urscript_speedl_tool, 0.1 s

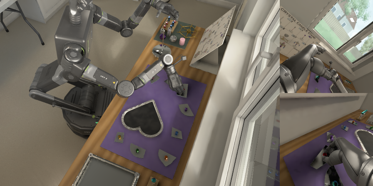R 277 1150 826, 52 86 2, 5 0 -100, 2, tips 15 35 125, 16 60 126, 6 44 71, -10 40 63, -21 39 57. L 170 863 1163, -5 5 -100, -100 5 5, 96, tips 15 12 123, 21 -106 124, 4 -106 125, -13 -107 122, -28 -104 102. Base. Camera 1193, 1 82 57, 100 -1 0

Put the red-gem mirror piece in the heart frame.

speedl(in_tool([0.005, 0.021, -0.103, 0.26, 0.00, -0.35]), a=5) # right
rq_move(255) # right
set_thumb([0.000, 0.000, 0.000]) # right
set_index([0.000, 0.000, 0.000]) # right
set_middle([0.000, 0.000, -0.010]) # right
set_ring([0.000, -0.001, -0.010]) # right
set_little([0.000, 0.000, 0.000]) # right
speedl(in_tool([0.000, 0.000, 0.000, 0.00, 0.00, 0.00]), a=5) # left
rq_move(0) # left
set_thumb([0.000, 0.000, 0.000]) # left
set_index([0.000, 0.000, 0.000]) # left
set_middle([0.000, 0.000, 0.000]) # left
set_ring([0.000, 0.000, 0.000]) # left
set_little([0.000, 0.000, 0.000]) # left
set_base([0.000, 0.000, 0.00])
